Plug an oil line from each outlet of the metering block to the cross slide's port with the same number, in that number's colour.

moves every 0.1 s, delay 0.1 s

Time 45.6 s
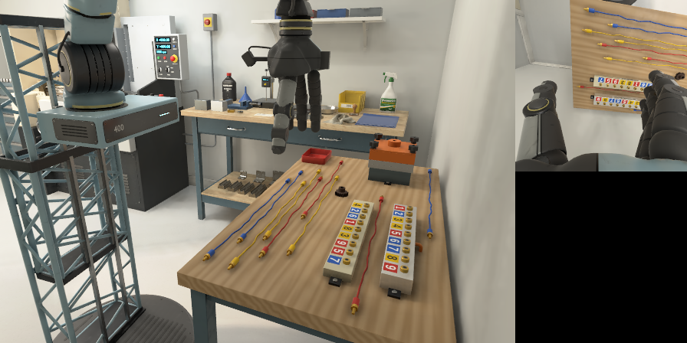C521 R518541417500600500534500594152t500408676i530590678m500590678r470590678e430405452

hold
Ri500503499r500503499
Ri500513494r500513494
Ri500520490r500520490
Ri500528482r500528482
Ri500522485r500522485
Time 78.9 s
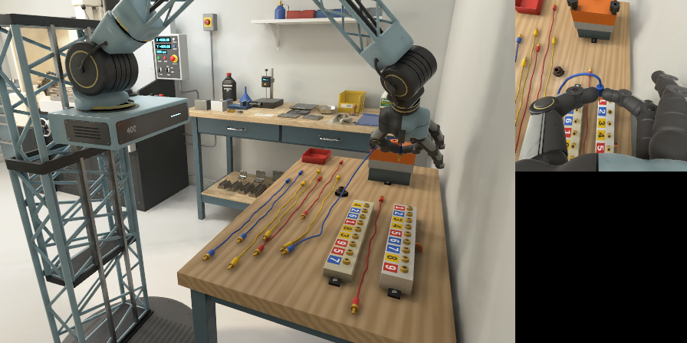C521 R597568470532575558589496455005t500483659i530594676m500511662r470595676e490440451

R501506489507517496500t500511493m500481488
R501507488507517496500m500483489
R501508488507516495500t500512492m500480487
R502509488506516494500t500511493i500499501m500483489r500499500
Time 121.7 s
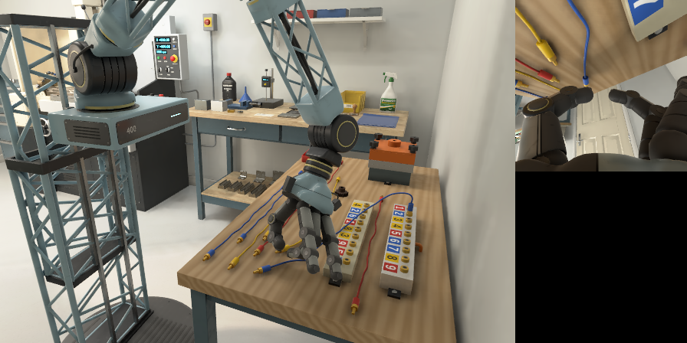C521 R515604405462585463549485414024t500475658i530625657m500523660r470624657e479449420

hold
hold
hold
hold
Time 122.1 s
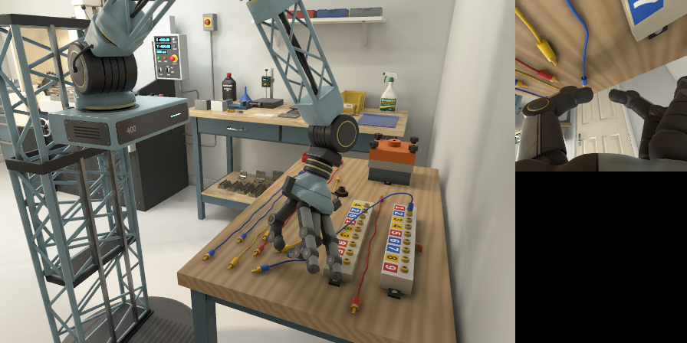C521 R515604405462585463549485414024t500475658i530625657m500523660r470624657e479449420

hold
hold
hold
hold
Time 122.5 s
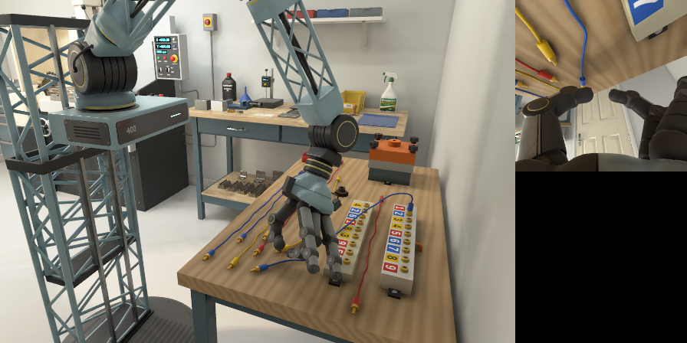C521 R515604405462585463549485414024t500475658i530625657m500523660r470624657e479449420

hold
hold
hold
hold
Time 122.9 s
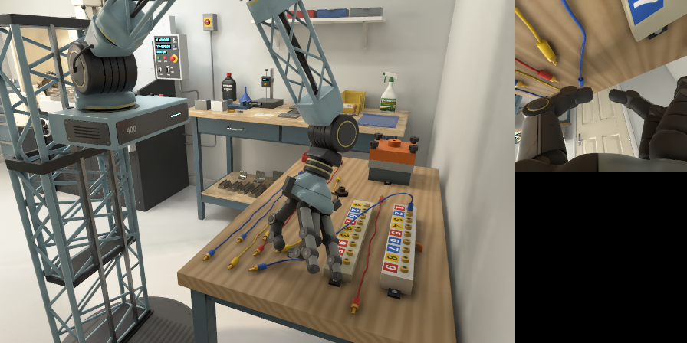C521 R515604405462585463549485414024t500475658i530625657m500523660r470624657e479449420

hold
hold
hold
hold
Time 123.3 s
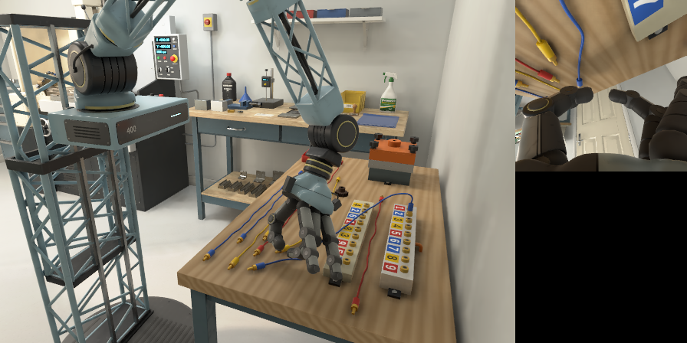C521 R515604405462585463549485414024t500475658i530625657m500523660r470624657e479449420

hold
hold
R500493500
R499486500
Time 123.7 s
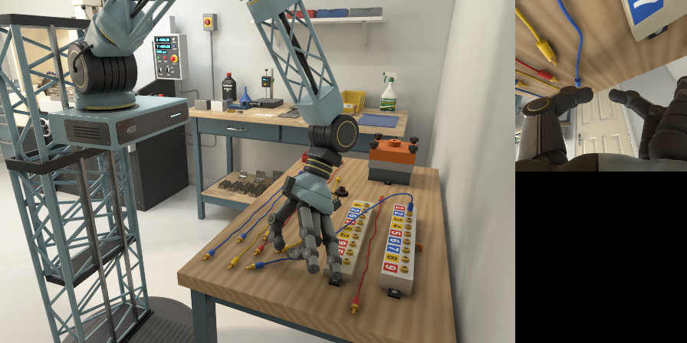C521 R515603405462585463549485414024t500475658i530625657m500523660r470624657e478448420

R497479501500498500500
R494478502499495500500
R485486504499492501500
R477495507500489501500
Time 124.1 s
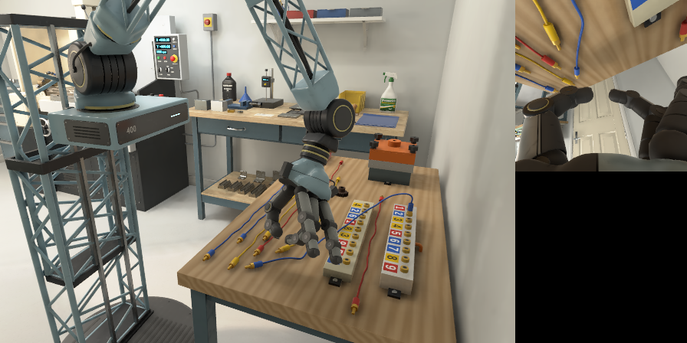C521 R512596406465585460555484418024t500475658i530625657m500523660r470625657e474440423

R475503507500489500500
R478508506500491500500
R487512504500494500500
R495514502500497500500
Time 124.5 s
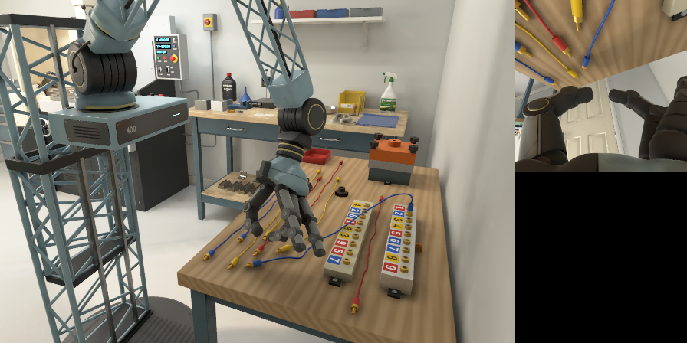C521 R503599408471584455566484427024t500475658i530625657m500523660r470625657e472437425

R499509501
R500503500
hold
hold
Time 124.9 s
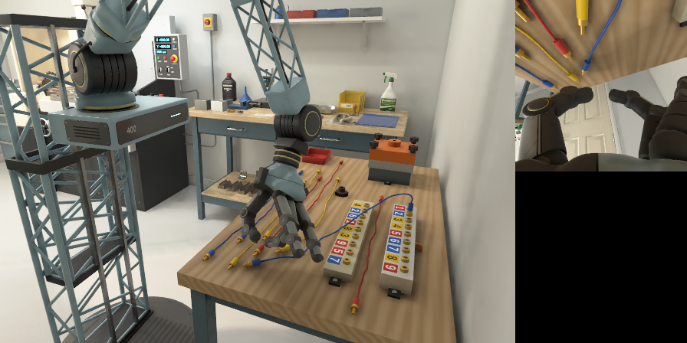C521 R503601408471584455567484427024t500475658i530625657m500523660r470625657e473439424

hold
hold
hold
hold
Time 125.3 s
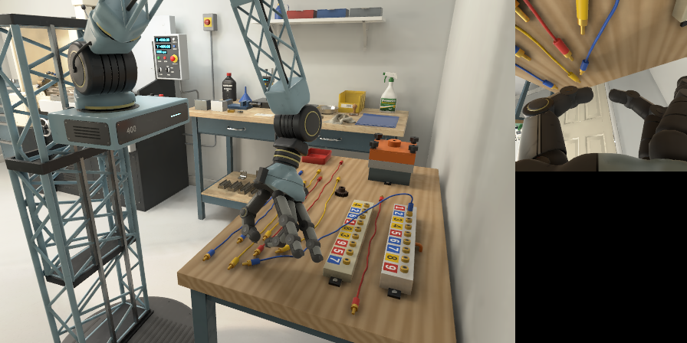C521 R503601408471585455567484427024t500475658i530625657m500523660r470625657e473439424

R498505502500501500500
R496510505500502500500
R495514507500504501500
R496516507500505501500
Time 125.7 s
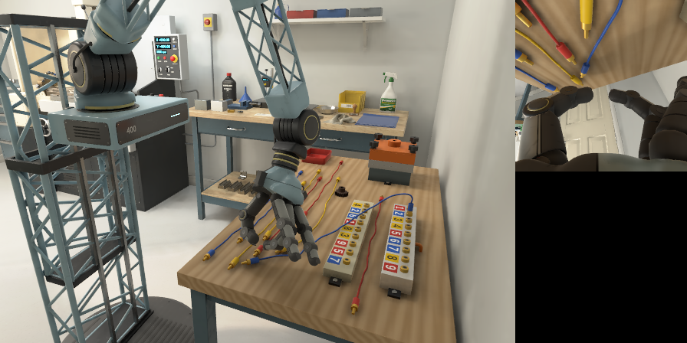C521 R502605410469584456564484425024t500475658i530625657m500523660r470625657e476442424

R496517506500505500500
R497517505500504500500
R498516503
R499514501
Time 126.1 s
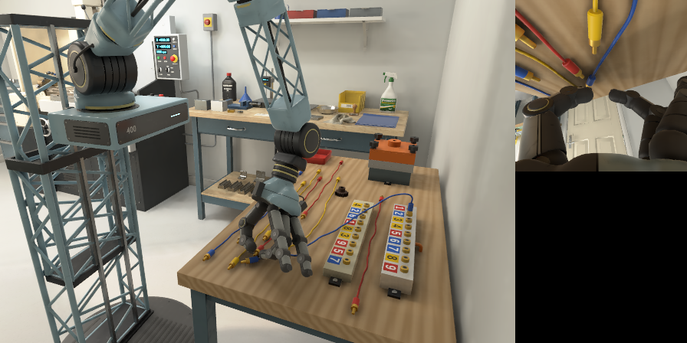C521 R500611412466584458560485421024t500475658i530625657m500523660r470625657e479447423

R499511500e506507500
R500511500e506507501
R501511499e505507499
R502511499t500496505e505507499
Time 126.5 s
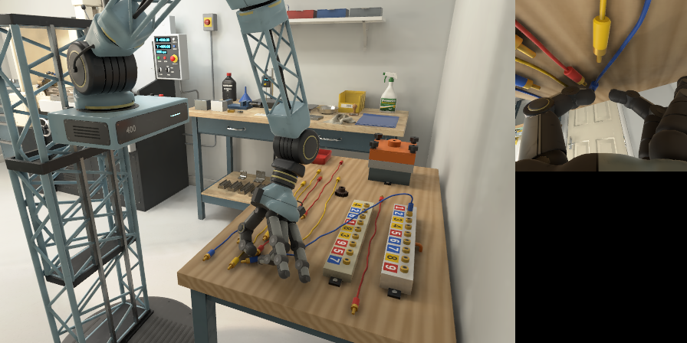C521 R500614413466584458560485421020t500479653i530625657m500523660r470625657e481450422

Rt500494507
Rt500492509
Rt500491510
Rt500490511
R500507497t500489512
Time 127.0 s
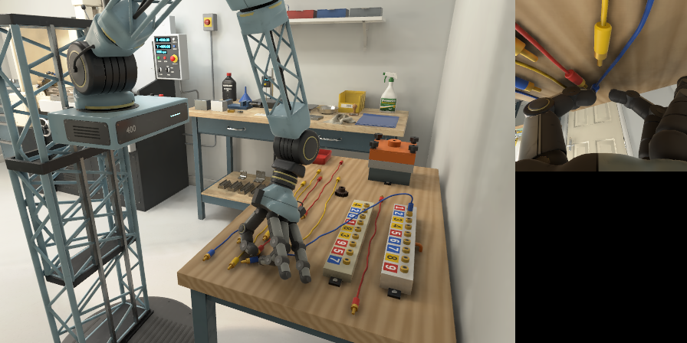C521 R500615413467585459560485422019t500480651i530625657m500523660r470625657e482450422

R500499497t500488513
R499490497t500486513
R498484498t500487512
R499479499t500492506
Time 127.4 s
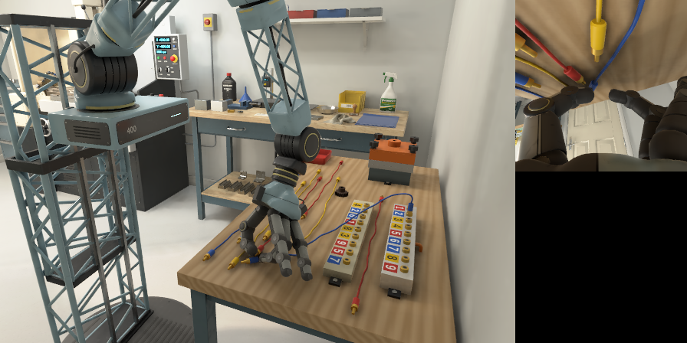C521 R501612413467585459560485421025t500474660i530625657m500523660r470625657e480448423

R500476500t500504496
R499478500t500508493
R500487499t500508493
R500495500
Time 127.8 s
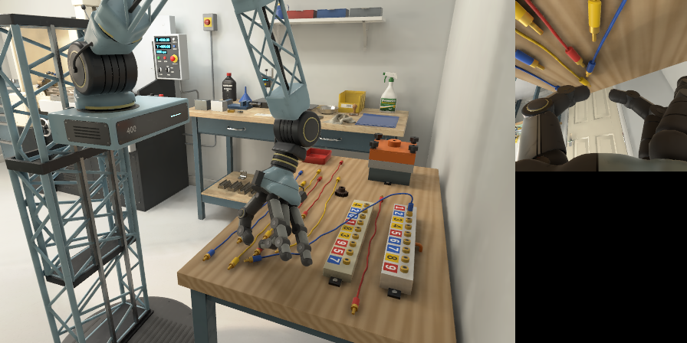C521 R500602412467584458560484422027t500472660i530625657m500523660r470625657e475440425

hold
hold
hold
hold
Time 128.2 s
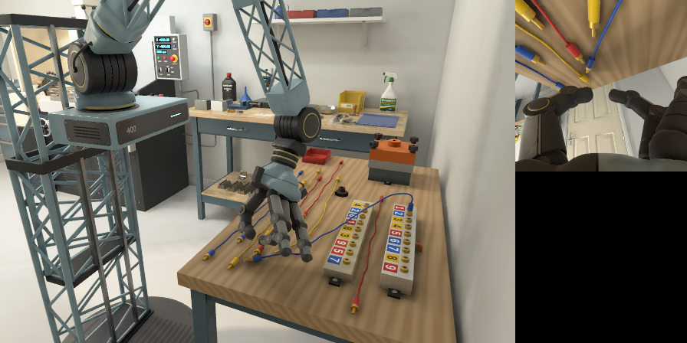C521 R500602412467584458560485422024t500475658i530625657m500523660r470625657e475440425

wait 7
R503503502500505500500
R506505503500510500500
R507506503500514500500
R506506503500516499500
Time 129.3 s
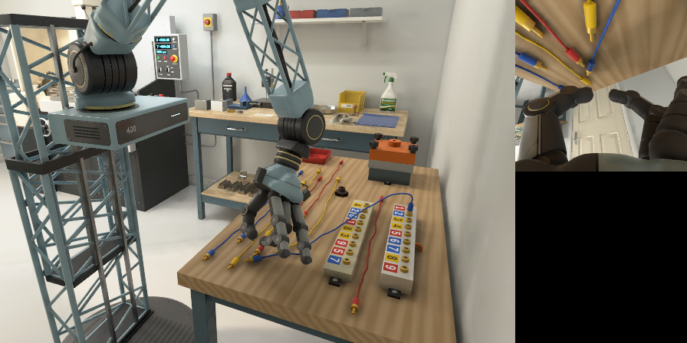C521 R502603413463584461552484416024t500475658i530625657m500523660r470625657e477443424

R505506503500518499500
R505506502500518500500
R505507502501518500500
R504507502500519500500
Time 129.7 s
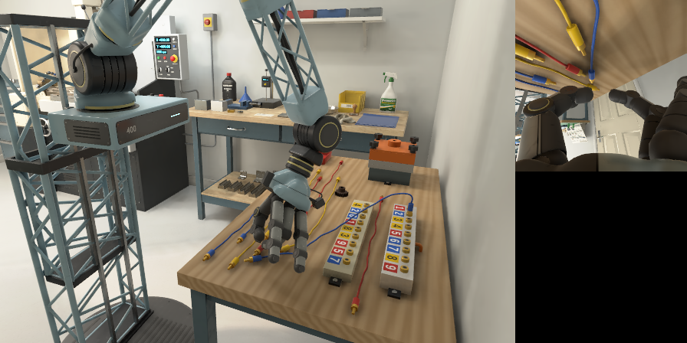C521 R504606415455585471531484406024t500475658i530625657m500523660r470625657e478447421

R503507501500519500500
R504508501500518500500
R503508501500515500500
R502509501500512500500
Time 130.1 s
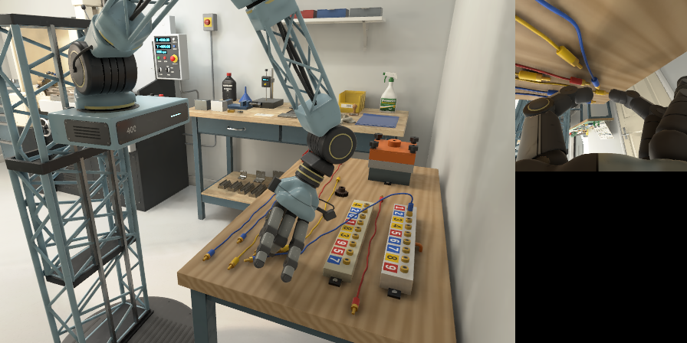C521 R505609415449585485503484401024t500475658i530625657m500523660r470625657e479453416

R501510500500507499500
R500512500
R500511500
R501508500
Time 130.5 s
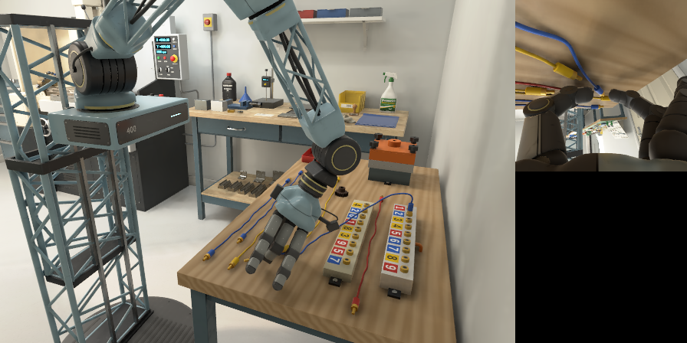C521 R506614416448585491492484402024t500475658i530625657m500523660r470625657e480458413

R501504496500496500500
R500501492500493500500
R501500489500489500500e503497505
R502500488500485500500
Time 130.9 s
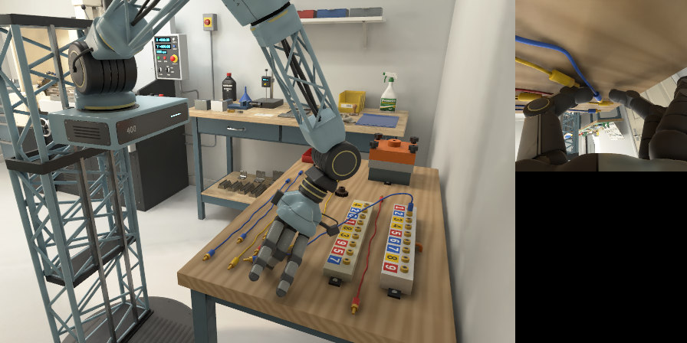C521 R506615413449585487499484401024t500475658i530625657m500523660r470625657e481459414

R504500488500483500500
R505500488500482500500
R505500488500482500500
R505500489500484500500
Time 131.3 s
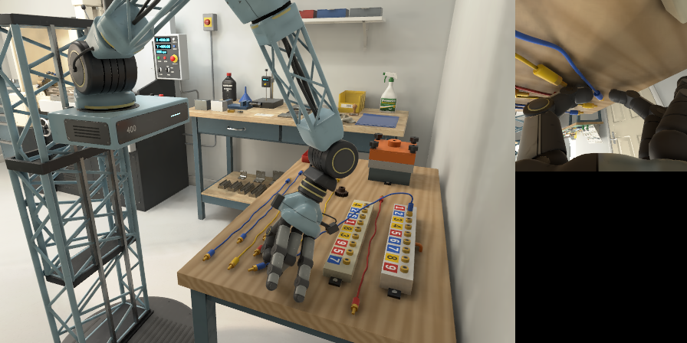C521 R508616408453585476521485403024t500475658i530625657m500523660r470625657e482458415

R505500490499488500500
R504500492499491499500
R503499495500495499500
hold
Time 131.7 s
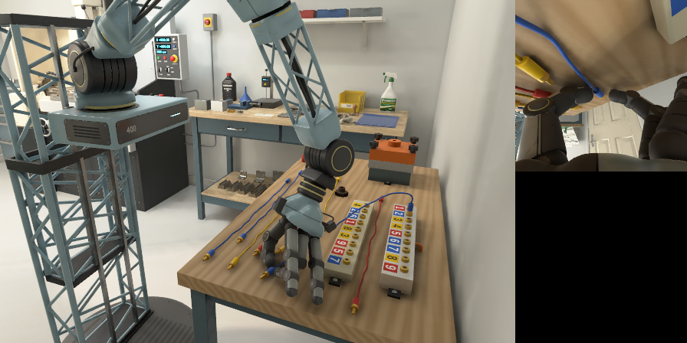C521 R510616404459585467540485410024t500475658i530625657m500523660r470625657e482456417

hold
hold
hold
hold
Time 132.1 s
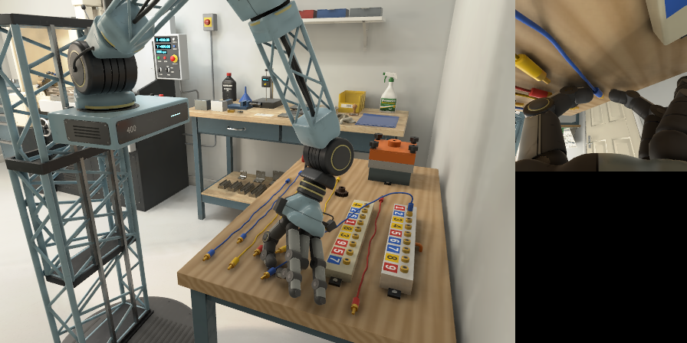C521 R510615403459585467541485410024t500475658i530625657m500523660r470625657e482456417

R499500500500496500500
R498500501500491500500
R497499501500487500500
R497499501500486500500
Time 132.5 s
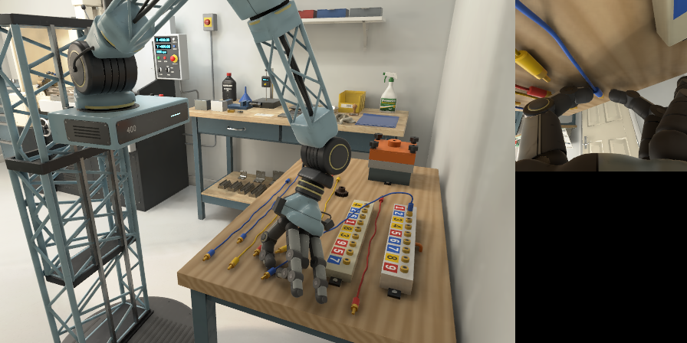C521 R510615403461585464546485413024t500475658i530625657m500523660r470625657e482455417

R497499501500486500500
R498500501500487500500
R497501500500490500500
R497502500500494500500
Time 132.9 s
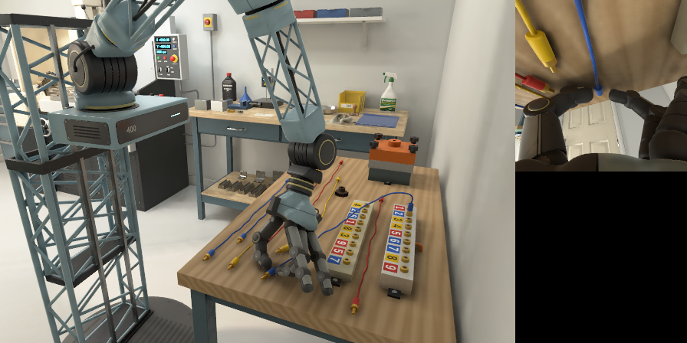C521 R509615404469585457563485424024t500475658i530625657m500523660r470625657e482452420

R498503500500497500500
R499503500
R500503500
hold
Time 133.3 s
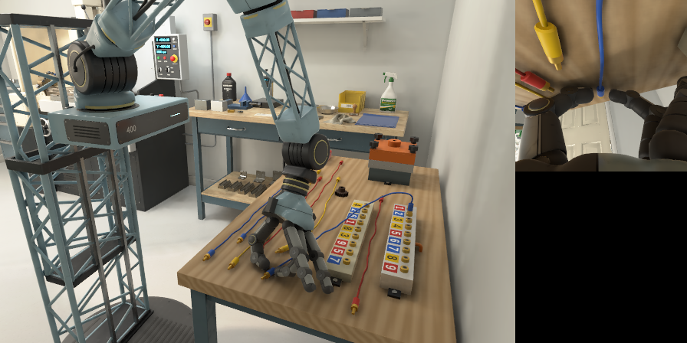C521 R508616404472585455568485428023t500476657i530625657m500523660r470625657e482452421

hold
R500504499t500499502
R500505499t500498502
hold
Rt500497503
hold
Rt500497504
Rt500498503m500498500
Rt500502502m500495500
Rt500503502
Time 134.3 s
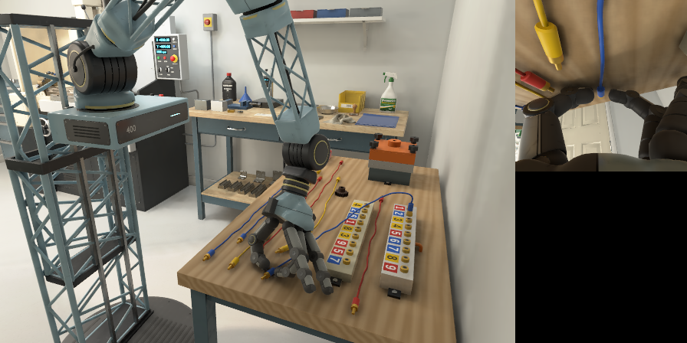C521 R508616404471585456568486428021t500477656i530625657m500521660r470625657e482452420

Rm500495500
Rt500502502m500495500
Rt500502502m500495500
Rm500495500
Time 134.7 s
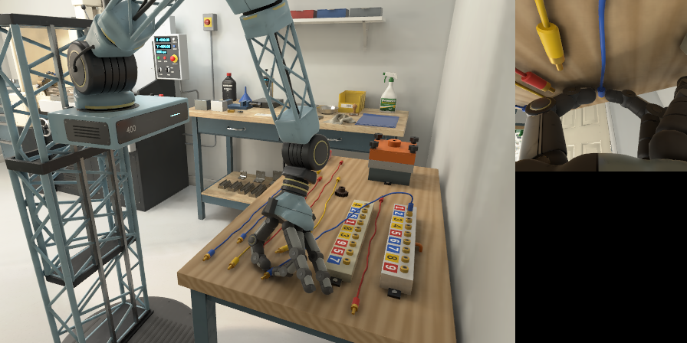C521 R508616404471585456568486428013t500480656i530625657m500516660r470625657e482452420

Rt500502501m500495500
Rt500503501m500495500
Rm500501500
Rt500501500i500499501m500495497r500499500
